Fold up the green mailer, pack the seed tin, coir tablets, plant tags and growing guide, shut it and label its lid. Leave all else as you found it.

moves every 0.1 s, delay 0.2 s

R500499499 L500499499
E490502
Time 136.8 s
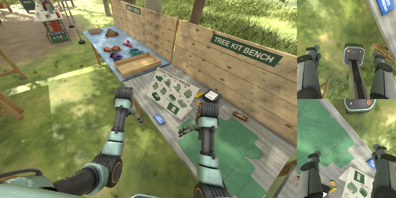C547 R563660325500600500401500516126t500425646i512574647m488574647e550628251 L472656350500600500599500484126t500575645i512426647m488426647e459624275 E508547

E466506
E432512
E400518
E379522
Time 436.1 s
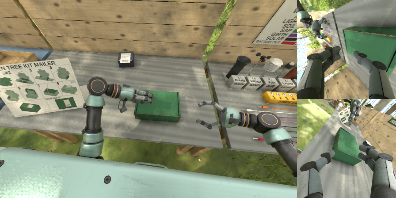C556 R561625311410526534510436576060t500461646i512538647m488538647e616601212 L498618326583555505446579528030t500525646i512477646m488477647e439629257 E507556

R516522560511519490500t500512500i500488500m500488500
R516522562510519489500t500503500i500498500m500498500
R513520563509519489500t500510497i500492498m500493498
R508517563509519490500t500502500i500498500m500499500
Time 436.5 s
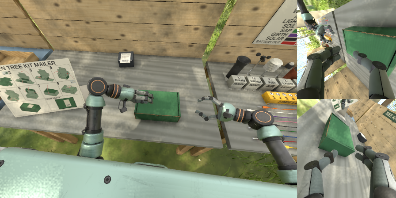C556 R566632326419530550515428568040t500471646i512528647m488528647e609610217 L498619326583555506445579527030t500525645i512477646m488477647e439629256 E507556

R502513563509518490500t500509498i500493499m500493499
R496510564508517489500t500499501i500499501m500499501
R488506565507516489500t500504499i500496499m500497499
R480501564507514489500t500497501i500501500m500500501
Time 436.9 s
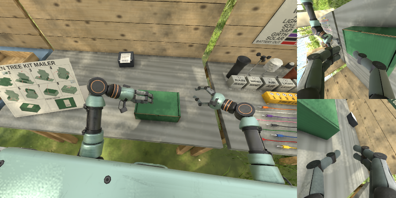C556 R571639353439532572520418553030t500477645i512524646m488524646e594621232 L498619326583555506445579527030t500525645i512477646m488477647e439629256 E507556

R471494561507511489500
R465489556506509490500m500501501
R459483550506507490500
R457479545506505490500
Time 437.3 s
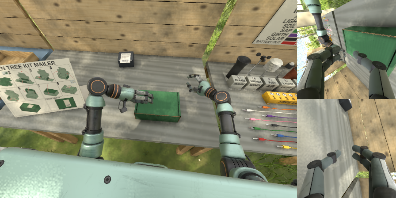C556 R565640380458532585516410541028t500477645i512522646m488523647e574624251 L498619325583555506445579527030t500525645i512477646m488477647e440629256 E507556

R471484527504503493500
R489493509
hold
hold
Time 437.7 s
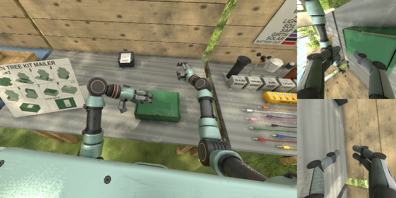C556 R551634398468530590507406534030t500476645i512523646m488523647e559620266 L498619325583555506445579527030t500525645i512477646m488477647e440629255 E507556

hold
hold
B501503503
B503514510
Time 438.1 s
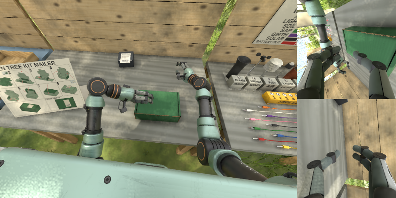C556 R550634398469530590507406534030t500476645i512523646m488523647e558620266 L498619325583555506445579527030t500525645i512477646m488477647e439629256 E507556

B507528520
B510543529
B512553536
B513561542
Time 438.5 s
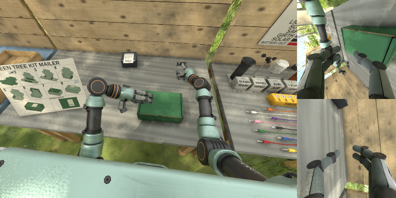C556 R549634398468529590508406533030t500476645i512523646m488523647e556620267 L497618326583556506445579528030t500525645i512477646m488477647e437629257 E507556

B513560542
B512557540
B510548534
B508537527
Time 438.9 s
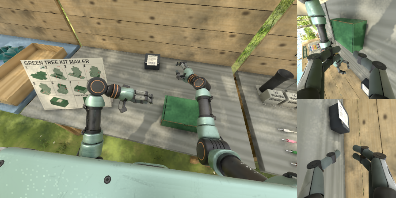C557 R550634398469530590507406534030t500476645i512523646m488523647e559620265 L498619325583555506445579527030t500525645i512477646m488477647e440629255 E507556

B505521516
hold
hold
hold
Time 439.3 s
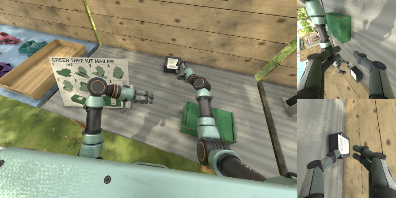C557 R551634397469530590507406534030t500476645i512523646m488523647e561620265 L499619325583555506446580527030t500525645i512477646m488477647e442629255 E507556

hold
hold
hold
hold
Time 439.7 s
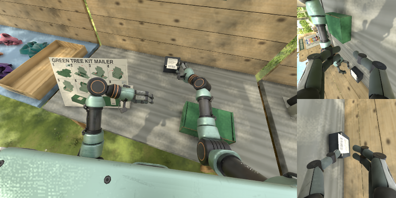C556 R550634398469530590507406533030t500476645i512523646m488523647e557620266 L498619325583556506445579527030t500525645i512477646m488477647e439629256 E507556

hold
R503513503500499500500
R503525509500498500500
R500524515
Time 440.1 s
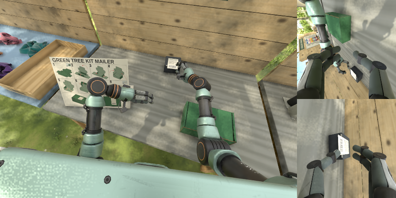C556 R550634398469530590507406534030t500476645i512523646m488523647e559620266 L498619325583555506445579527030t500525645i512477646m488477647e440629256 E507556

R495513518
R492507519
R491505518t500504500i500497501m500495500
R493504516i500496501
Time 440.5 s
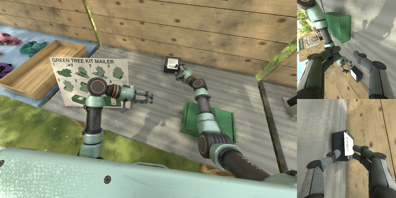C556 R550642403467530590507406534030t500476645i512523646m488523647e560616272 L498619325583555506445579527030t500525645i512477646m488477647e440629255 E507556

R495503513t500505500i500496500m500494500
R497502507t500505500i500494500m500494500
Rt500504500i500494500m500494500
Rt500504500i500495500m500494500
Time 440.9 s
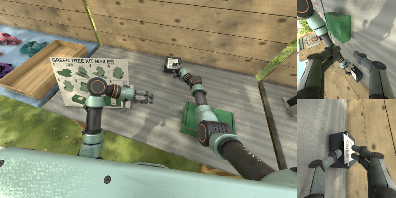C556 R548645411467530590507406534022t500480645i512520647m488518647e559609281 L498619325583555506445579527030t500525645i512477646m488477647e440629255 E507556

Rt500504500i500494500m500494500
Rt500504500i500494500m500494500
Rt500505500i500494500m500494500
Rt500504500i500494499m500499499
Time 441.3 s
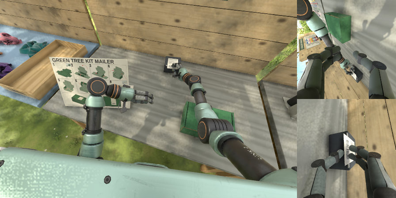C556 R547645412467530590506406534010t500485645i512514647m488511647e559607282 L498619325583555506445579527030t500525645i512477646m488477647e440629255 E507556

Rt500505500i500494499
Rt500502500i500496500m500500499
Rt500502498i500498499m500494498
R500498499t500506497i500496498m500490497
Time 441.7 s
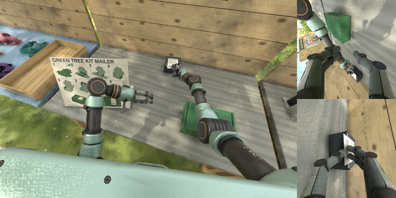C556 R547645412467530590506406534001t500490645i512506646m488510647e559607282 L498619325583555506445579527030t500525645i512477646m488477647e440629255 E507556

Rt500509495i500494496m500488496
Rm500490496
Rt500509496m500490496
Ri500495498
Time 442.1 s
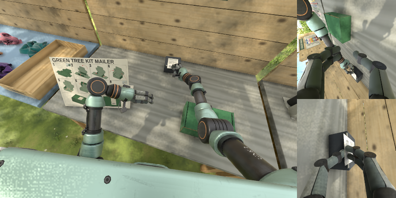C556 R547645412467530590506406534000t500491645i512504646m488508647e559607282 L498619325583555506445579527030t500525645i512477646m488477647e440629255 E507556

hold
R500498499499500501500
R500493501495500502500
R500488503491500502500
R501484505488500502500
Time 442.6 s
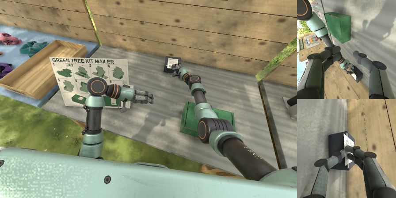C556 R547645412467530590507406534000t500492644i512504645m488508647e559607282 L498619325583555506445579527030t500525645i512477646m488477647e440629255 E507556

R501483506487500502500
R501481507487500502500i500494497m500494497
R502481507488500502500
R502480507490500501500i500492496m500498499
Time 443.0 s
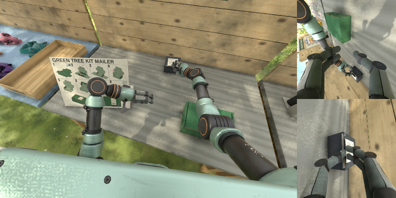C556 R547641413466542584510413547000t500492644i512505646m488504646e560604286 L498619325583555506445579527030t500525645i512477646m488477647e440629256 E507556

R502479507491500501500
R501478507494500501500
R501476507496500501500t500503499i500497499m500498500
R501476505
